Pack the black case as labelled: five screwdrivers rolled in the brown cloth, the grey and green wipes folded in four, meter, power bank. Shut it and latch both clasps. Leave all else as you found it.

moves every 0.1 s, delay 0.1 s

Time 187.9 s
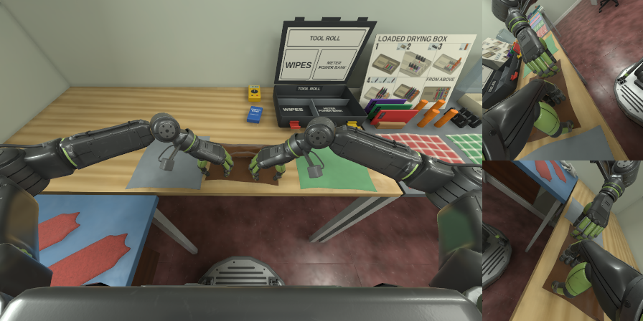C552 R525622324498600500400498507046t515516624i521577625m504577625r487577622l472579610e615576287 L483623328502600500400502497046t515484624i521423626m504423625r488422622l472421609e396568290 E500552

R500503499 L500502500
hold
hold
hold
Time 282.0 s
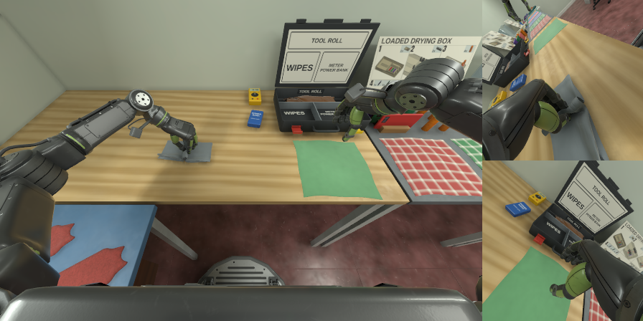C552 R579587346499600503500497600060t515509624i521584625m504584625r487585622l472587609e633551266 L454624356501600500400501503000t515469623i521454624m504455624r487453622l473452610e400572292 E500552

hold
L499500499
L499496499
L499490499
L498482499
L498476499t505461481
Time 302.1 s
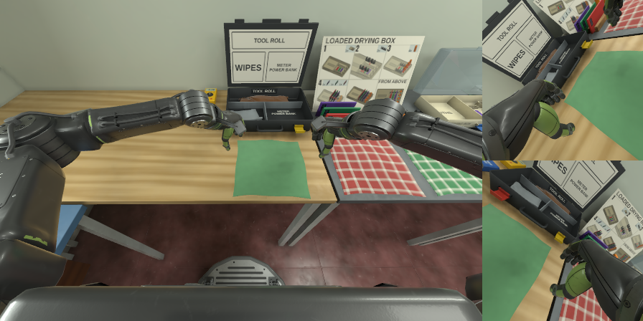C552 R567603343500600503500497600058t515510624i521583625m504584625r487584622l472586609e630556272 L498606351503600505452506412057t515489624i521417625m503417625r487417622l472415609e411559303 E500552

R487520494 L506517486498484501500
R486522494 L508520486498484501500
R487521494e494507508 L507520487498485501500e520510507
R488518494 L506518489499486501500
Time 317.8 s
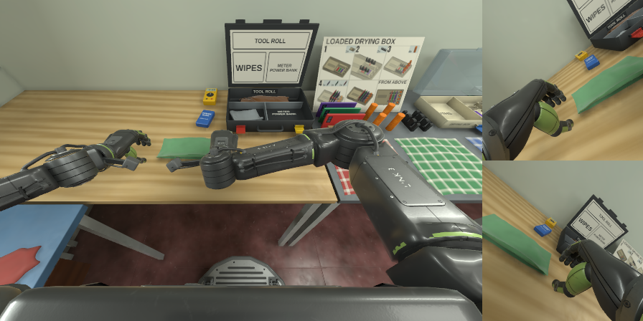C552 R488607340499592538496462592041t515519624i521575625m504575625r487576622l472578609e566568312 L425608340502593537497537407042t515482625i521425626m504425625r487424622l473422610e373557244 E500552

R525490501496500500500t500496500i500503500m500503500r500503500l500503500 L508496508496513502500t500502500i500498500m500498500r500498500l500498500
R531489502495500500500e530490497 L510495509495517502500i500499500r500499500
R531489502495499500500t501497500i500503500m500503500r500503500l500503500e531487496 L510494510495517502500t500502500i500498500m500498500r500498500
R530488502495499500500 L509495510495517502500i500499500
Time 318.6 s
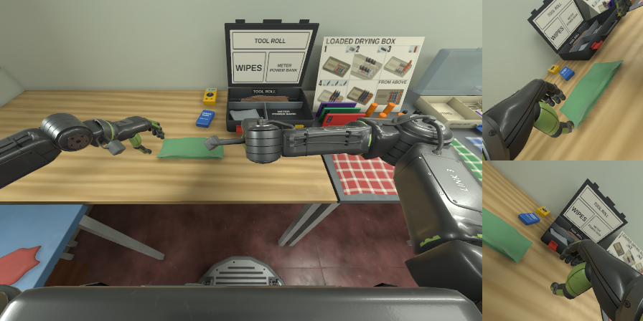C552 R511599342499597525495475597054t515512624i521581625m504581625r487582622l472584609e589562308 L432606348509597521453523415049t515485625i521421626m504421626r487421622l472419610e374560253 E500552

R531490502495499500500t500497500i500503500m500503500r500503500l500502500 L512498509495517503500m500499500l500499499e509502526
R532491502495500500500 L512500508496518502500i500499500e510505525
R534490501495500500500 L513501507497518502500
R538490501496500500500 L514503507498517503500l500499500
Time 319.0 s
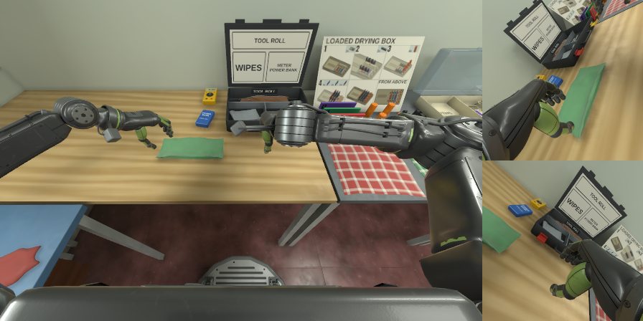C552 R525595343499598518495482598060t515509624i521584625m504584625r487585622l472586609e602558302 L437606352510599511431515429051t515486625i521420626m504420626r487420622l472418609e378561263 E500552

R542492501497501500500e533491474 L514504507499517503500t500501500m500499500r500499500
R543492502497502500500 L515505506499518503500
R543493502497501500500 L515506506499518503500
R543494501497501500500 L516508506499518503500
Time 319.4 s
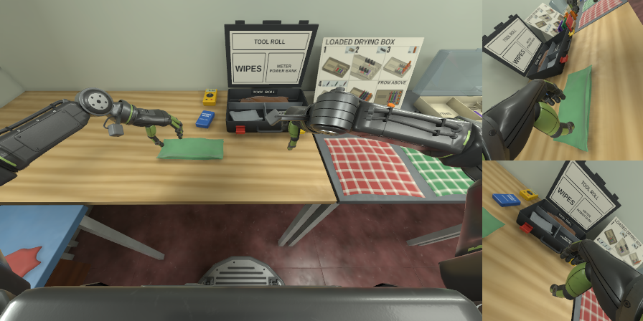C552 R543592344499599513496487599060t515509624i521585625m504584625r487585622l472586609e616556291 L443610355508600506414510450052t515487625i521420626m504419626r487419621l472417609e383565274 E500552

R543493501497501500500 L516508506500518503500i500499500l500499500
R543493501497501500500 L516508505500518503500
R542493501497502500500 L515508505499517503500
R539494501497502499500 L514508505499516503500
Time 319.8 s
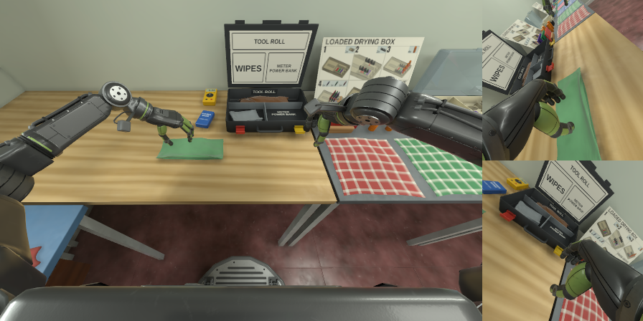C552 R561590345499600508498492600060t515509624i521585625m504584625r487585622l472586609e627554277 L449614358505600503403506475053t515487625i521419626m504419626r487419621l472416609e391568284 E500552

R535494501497501499500 L513508504499514502500
R529494501 L511506504500512502500
R523495500499500500500 L508504503500510502500
R516497499499501500500 L506502501500507501500
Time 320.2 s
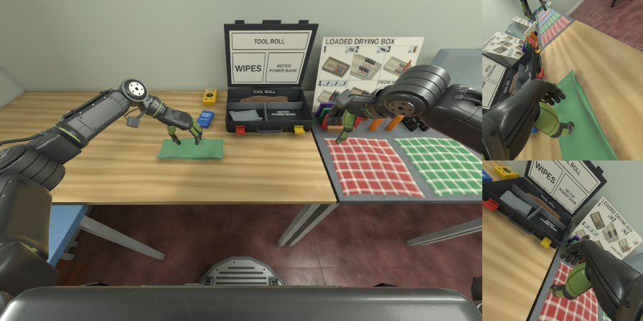C552 R576588345500600505499495600060t515509624i521585625m504584625r487585622l472586609e632553268 L454617360502600501400502496053t515487625i521419625m504419626r487419621l472416609e400569293 E500552

R510498499 L504502500500504501500
R504498500
hold
hold
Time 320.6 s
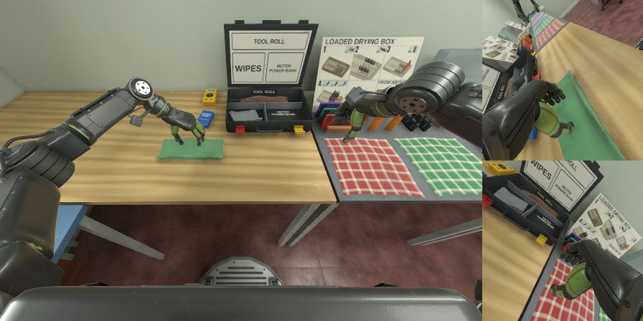C552 R580587346500600504500496600060t515509624i521585625m504584625r487585622l472586609e633553265 L456618360501600500400501501053t515487625i521419625m504419626r487419621l472416609e403570295 E500552

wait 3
R499499499 L499499499
R498499499 L498499499
hold
hold
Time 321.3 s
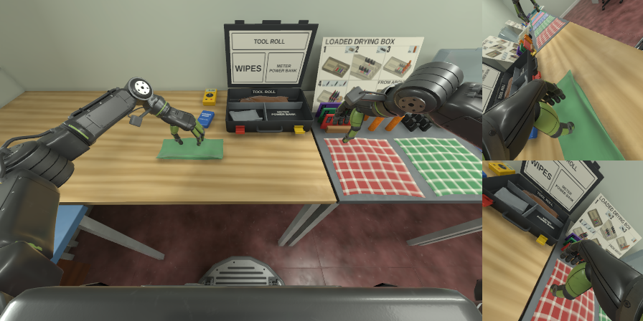C552 R579587346500600504500496600060t515509624i521585625m504584625r487585622l472586609e633553265 L455618360501600500400501501053t515487625i521419625m504419626r487419621l472416609e403570295 E500552

hold
L500505500500499500500
L500511500
L500512499500499500500
L499510499
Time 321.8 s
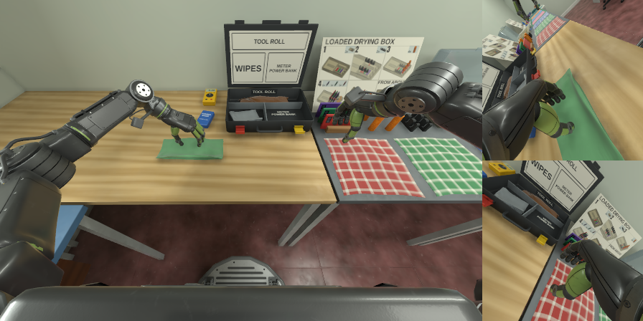C552 R579587346500600504500496600060t515509624i521585625m504584625r487585622l472586609e633553265 L455621361501600500400501500053t515487625i521419625m504419626r487419621l472416609e404571295 E500552

L499508500
L500506500
L500505499
L499504499
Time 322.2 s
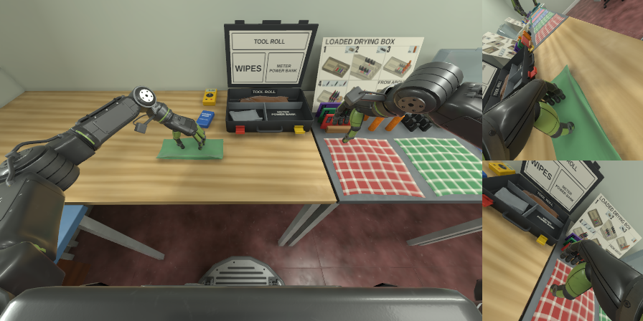C552 R579587346500600504500496600060t515509624i521585625m504584625r487585622l472586609e633553265 L455625361501600500400501500053t515487625i521419625m504419626r487419621l472416609e404573295 E500552

Lt500501500m500499500
R499499499
Lt501495500i500505500m500505500r500505500l500506500
hold
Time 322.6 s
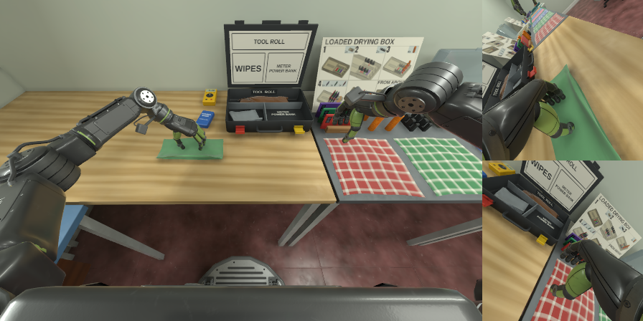C552 R579587346500600504500496600060t515509624i521585625m504584625r487585622l472586609e633553266 L455625361501600500400501500053t515487624i521419625m504419625r487419621l472416609e404573295 E500552

Lt500495500i500505500m500505500r500505500l500506500
Lt500495500i500505500m500505500r500505500l500506500
Li500505500m500505500r500505500l500506500
Lt500495500i500506500m500505500r500505500l500506500
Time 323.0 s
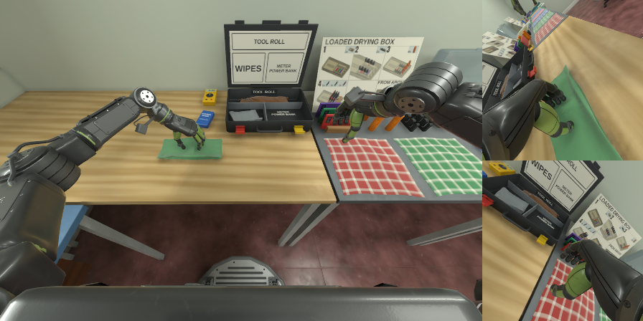C552 R579587346500600504500496600060t515509624i521585625m504584625r487585622l472586609e633553266 L455625361500600500400500500045t515485624i521425626m504425625r487426622l472425609e404573295 E500552

Lt500495500i500506500m500505500r500505500l500506500
Lt500495500i500506500m500505500r500505500l500505500
Lt501494500i500506500m500505500r500505500l501505500
Lt501494500i500506500m500505500r500505500l501505500
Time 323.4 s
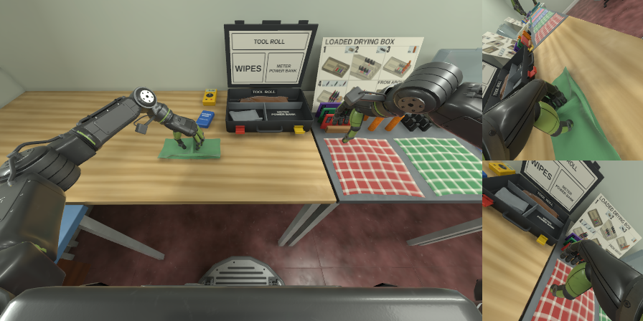C552 R579587346500600504500496600060t515509624i521585625m504584625r487585622l472586609e633553266 L455625361501600500400501500035t514482625i521431626m504432625r487432622l472432609e404573295 E500552

Lt501494500i500506500m500505500r500505500l500505500
Lt500493500i500507500m500505500r500505500l500505500
Lt500493500i500507500m500505500r500505500l500505500
L499503498t500493500i500507500m500505500r500505500l500505500
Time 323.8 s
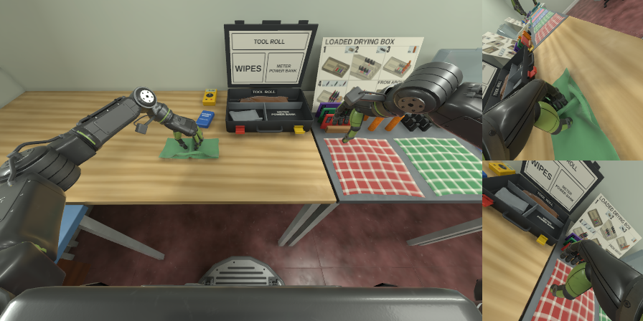C552 R579587346500600504500496600060t515509624i521585625m504584625r487585622l472586609e633553266 L455625361501600500400501500024t515476625i521437626m504438625r487438622l472438609e404573295 E500552

Lt500493499i500507499m500505500r500505500l500505500
Lt501493499i500508499m500505500r500505500l500505500
Lt501493500i500507500m500505500r500505500l500505500
Li500506500m500505500r500505500l500505500
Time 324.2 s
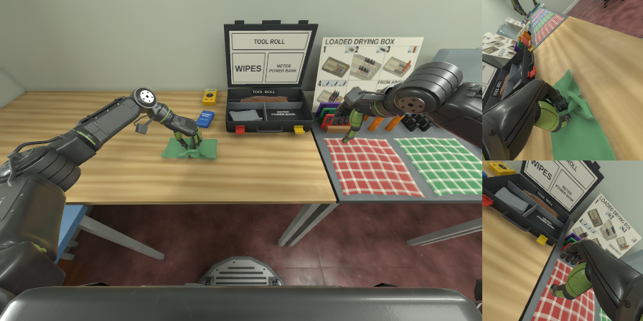C552 R579587346500600504500496600060t515509624i521585625m504584625r487585622l472586609e633553266 L455625361501600500400501500009t515469624i521446626m504444625r487444622l472444609e404573295 E500552

Lt500495500i500507499m500505500r500505500l500505500
Lt500493499m500505500r500506500l500505500
Lt500492499m500506499r500506500
Lt501489497i499505498m500502498
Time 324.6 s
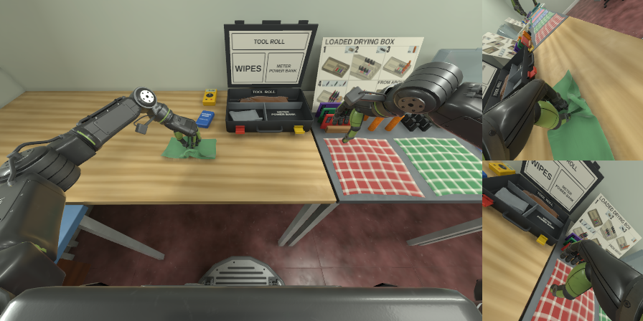C552 R579587346500600504500496600060t515509624i521585625m504584625r487585622l472586609e633553266 L455625361501600500400501500002t514467625i521450626m504449626r487450622l472450609e404573295 E500552

Lt503473490i498514494m501506496
Lt506460480i497522489m501510494
Lt507457476i497525487m501512494
hold
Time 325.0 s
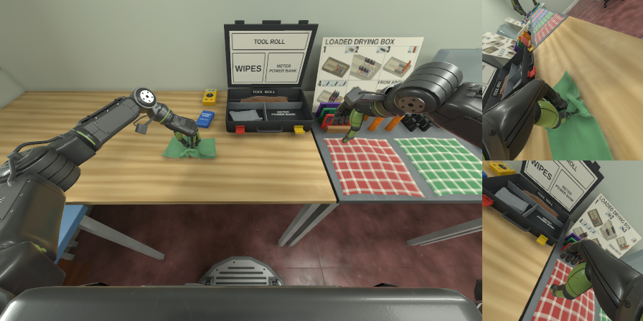C552 R579587346500600504500496600060t515509624i521585625m504584625r487585622l472586609e633553266 L455625361501600500400501500000t514464625i521450626m504449625r487453622l472451609e404573295 E500552

hold
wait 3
L499498498
L499492498e497493501
Re500498501 L498483499
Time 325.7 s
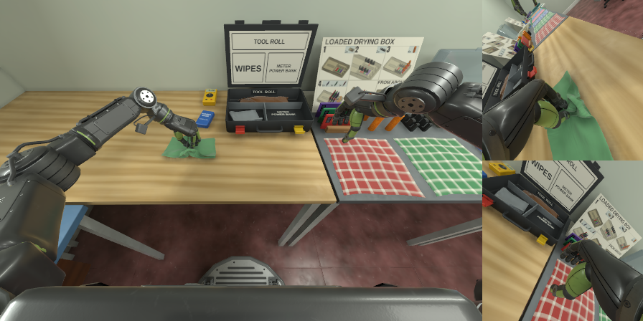C552 R579587346500600504500496600060t515509624i521585625m504584625r487585622l472586609e633553266 L455625361501600500400501500000t514463624i522450626m504449625r487453622l472451609e404573295 E500552

L498476499
R500498499500500500500 L499473499
L499473498
L499472499
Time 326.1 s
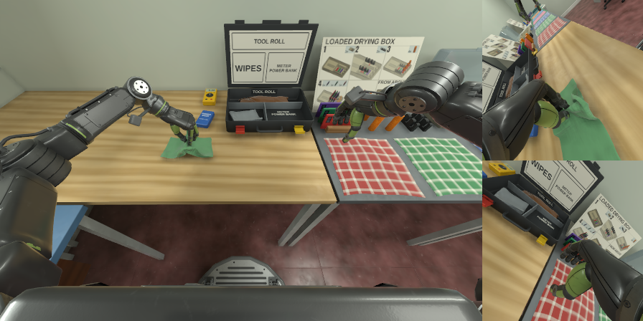C552 R579587346500600504500496600060t515509624i521585625m504584625r487585622l472586609e633552265 L455616361501600500400501500000t514463624i522450626m504449625r487453622l472451609e403568295 E500552

L499472499
L500472499
L500471499
L501472499
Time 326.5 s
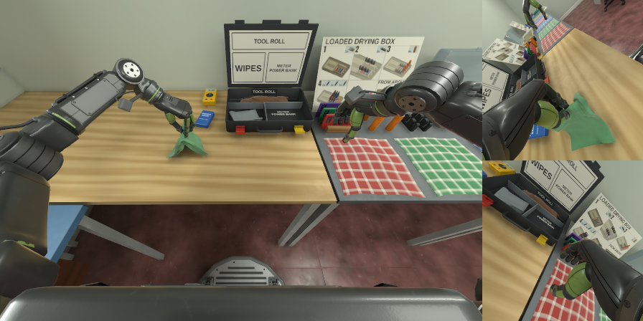C552 R579587346500600503500497600060t515509624i521585625m504584625r487585622l472586609e633552265 L455604361501600500400501499000t514463624i522450626m504449625r487453622l472451609e402563296 E500552

L501472500
L502472501
L502472501
L503474501
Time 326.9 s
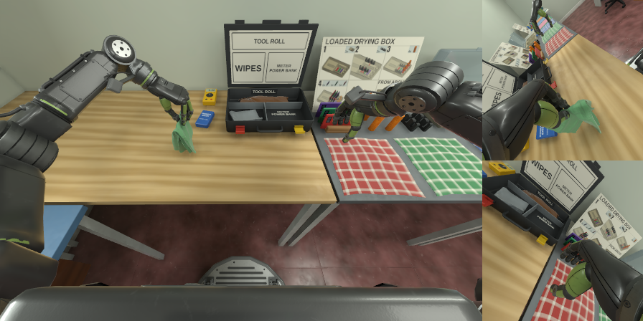C552 R579587346500600504500496600060t515509624i521585625m504584625r487585622l472586609e633552265 L455592361501600500400501499000t514463624i522450626m504449625r487453622l472451609e403558297 E500552

L503476501e505486504
L502481501
L501487500
L500492500
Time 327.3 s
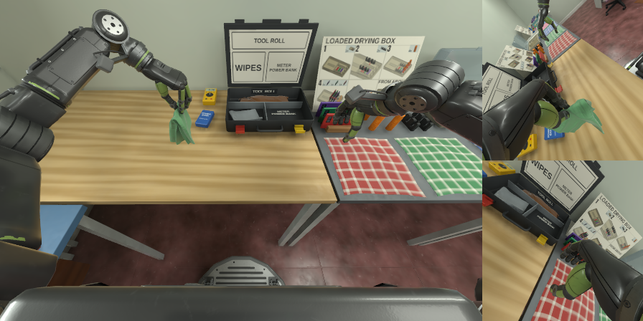C552 R579587345500600503500497600060t515509624i521585625m504584625r487585622l472586609e633552265 L456581362501600500400501499000t514463624i522450626m504449625r487453622l472451609e405552299 E500552

hold
hold
hold
hold
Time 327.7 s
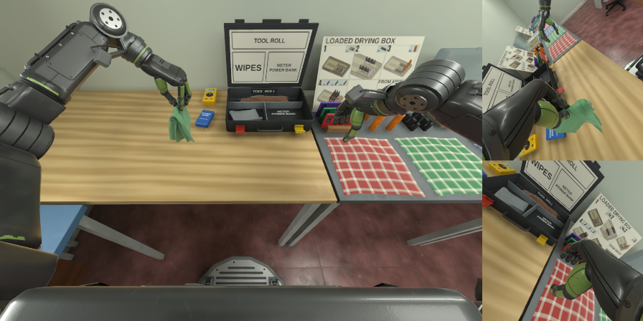C552 R579587346500600504500496600060t515509624i521585625m504584625r487585622l472586609e633552265 L457580362501600500400501499000t514463624i522450626m504449625r487453622l472451609e406551299 E500552

hold
hold
hold
hold
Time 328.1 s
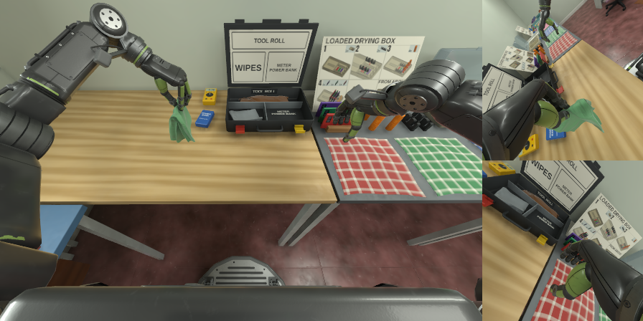C552 R579587346500600504500496600060t515509624i521585625m504584625r487585622l472586609e633552265 L457580362501600500400501499000t514463624i522450626m504449625r487453622l472451609e406551299 E500552

hold
hold
hold
hold
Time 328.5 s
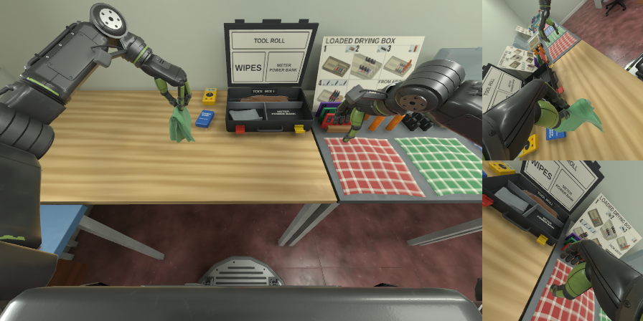C552 R579587346500600504500496600060t515509624i521585625m504584625r487585622l472586609e633552265 L457580362501600500400501499000t514463624i522450626m504449625r487453622l472451609e406551299 E500552

hold
hold
hold
hold
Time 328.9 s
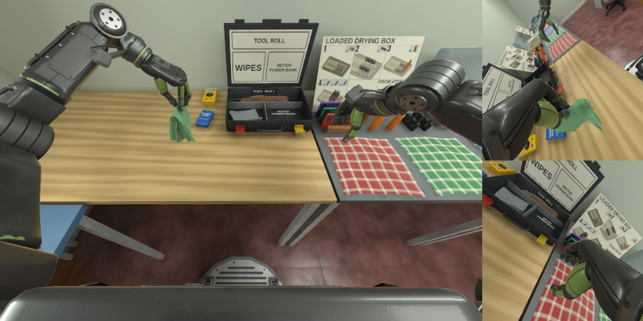C552 R579587346500600504500496600060t515509624i521585625m504584625r487585622l472586609e633552265 L457580362501600500400501499000t514463624i522450626m504449625r487453622l472451609e406551299 E500552

hold
hold
hold
B500501498
B502503491
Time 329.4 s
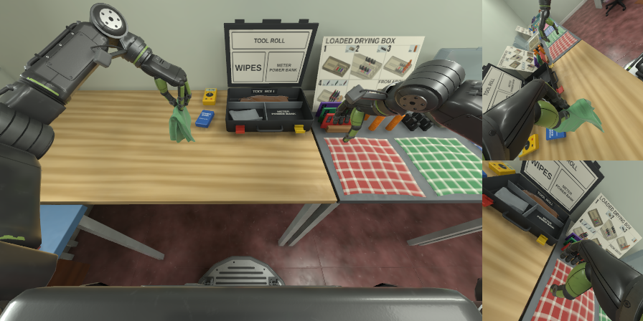C552 R579587346500600504500496600060t515509624i521585625m504584625r487585622l472586609e633552265 L457580362501600500400501499000t514463624i522450626m504449625r487453622l472451609e406551299 E500552

B506507478
B510511465
B513514454
B515517445
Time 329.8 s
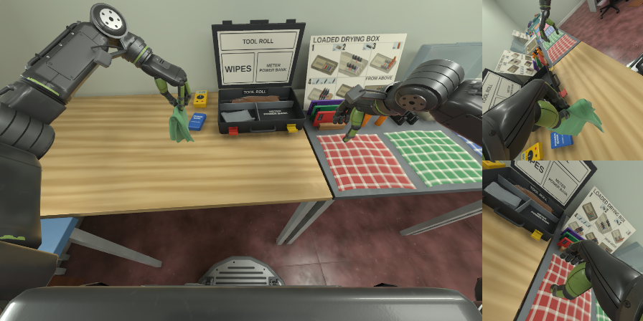C552 R579587346500600504500496600060t515509624i521585625m504584625r487585622l472586609e633552268 L456580363501600500400501499000t513463624i522450626m504449625r487453622l472451609e405551298 E500552

B517520437
B519522430
B521523426
B521523425
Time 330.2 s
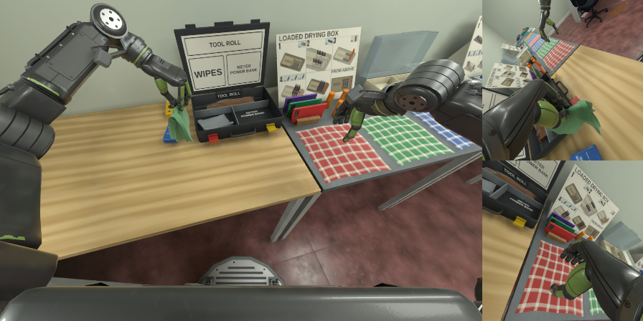C552 R579587346500600504500496600060t515509624i521585625m504584625r487585622l472586609e633552268 L457580363501600500400501499000t513462624i522450626m504449625r487453622l472451609e405551296 E500552

B521523426
B520522429
B519520434
B516518441
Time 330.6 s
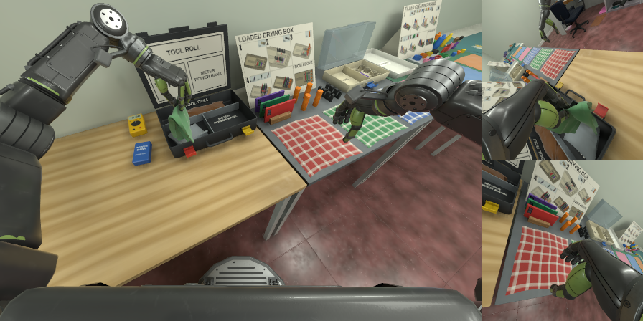C552 R579587346500600503500497600060t515509624i521585625m504584625r487585622l472586609e634552268 L457580362501600500400501499000t513462624i522450626m504449625r487453622l472451609e405551296 E500552

B514515450
B511512460
B507509472
L501499498 B504505485
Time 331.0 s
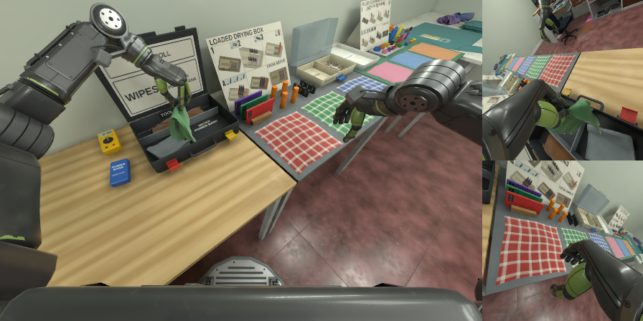C552 R579587345500600503500497600060t515509624i521585625m504584625r487585622l472586609e634552266 L457580362501600500400501499000t513462624i522450626m504449625r487453622l472451609e406551298 E500552

hold
hold
hold
hold
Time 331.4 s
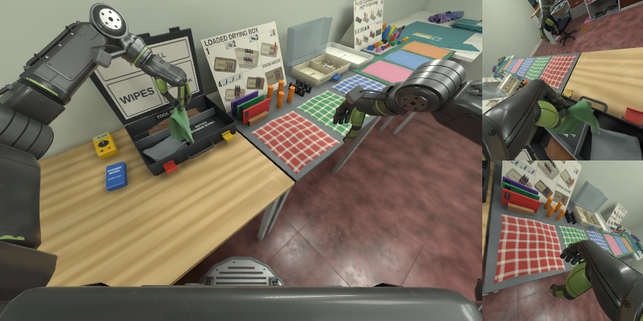C552 R579587345500600504500496600060t515509624i521585625m504584625r487585622l472586609e633552265 L457580362501600500400501499000t513462624i522450626m504449625r487453622l472451609e405551299 E500552

hold
R499499499
hold
hold
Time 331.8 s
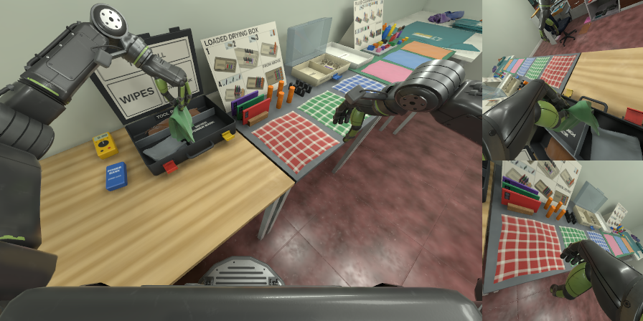C552 R579587345500600503500497600060t515509624i521585625m504584625r487585622l472586609e633552265 L457580362501600500400501499000t513462624i522450626m504449625r487453622l472451609e406551299 E500552

hold
E508500
E531500
E562500
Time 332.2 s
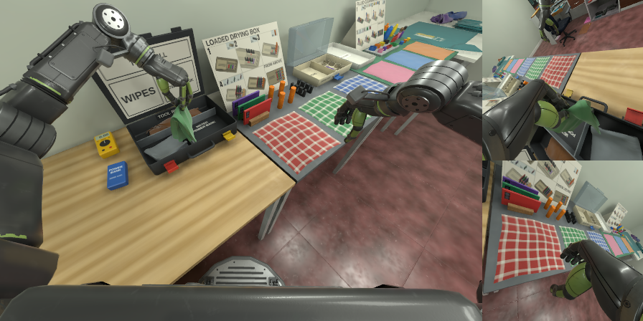C552 R581587344500600504501496600060t515509624i521585625m504584625r487585622l472586609e634552263 L459580363501600500400501501000t513462624i522450626m504449625r487453622l472451609e407552301 E501552

E587500
E593500
E578500
hold
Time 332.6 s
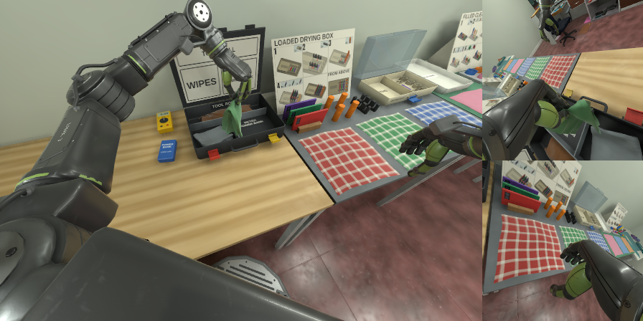C552 R616587311501600503536496593060t515509624i521585625m504584625r487585622l472586609e638552217 L508580371501600500406501535000t513462624i522450626m504449625r487453622l472451609e437551331 E521552

hold
hold
hold
hold
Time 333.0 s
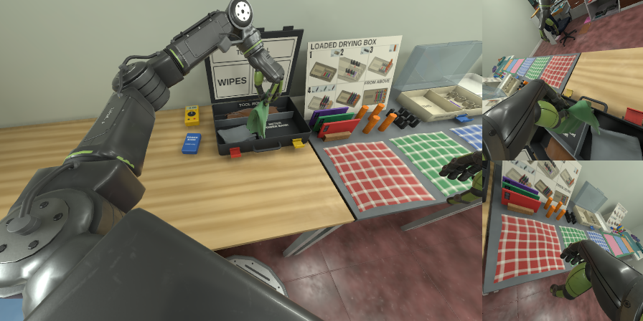C552 R625587298502600503546496589060t515509624i521585625m504584625r487585622l472586609e635552202 L524580370501600500411501546000t513462624i522450626m504449625r487453622l472451609e449551338 E528552

hold
hold
hold
hold
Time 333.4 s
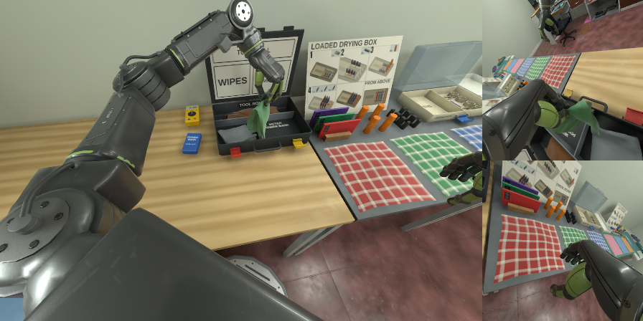C552 R625587298502600503546496589060t515509624i521585625m504584625r487585622l472586609e635552202 L524580370501600500411501546000t513462624i522450626m504449625r487453622l472451609e449551338 E528552

hold
hold
hold
hold
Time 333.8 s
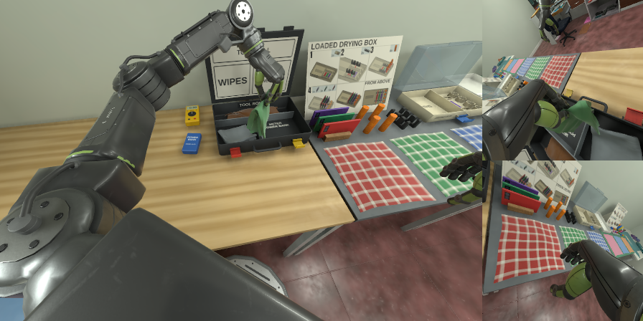C552 R625587298502600503546496589060t515509624i521585625m504584625r487585622l472586609e635552202 L524580370501600500411501546000t513462624i522450626m504449625r487453622l472451609e449551338 E528552

hold
hold
hold
hold
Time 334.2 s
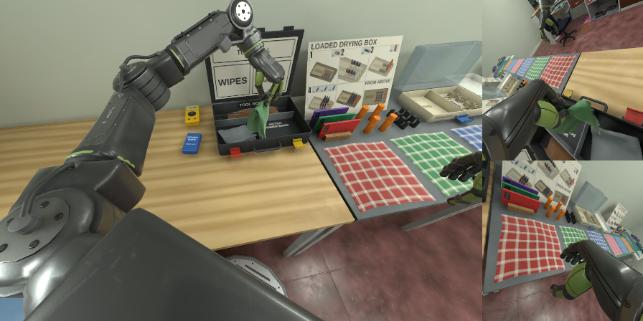C552 R625587298502600503546496589060t515509624i521585625m504584625r487585622l472586609e635552202 L524580370501600500411501546000t513462624i522450626m504449625r487453622l472451609e450551338 E528552

hold
hold
L501500503500495498500
L503500507499489496500
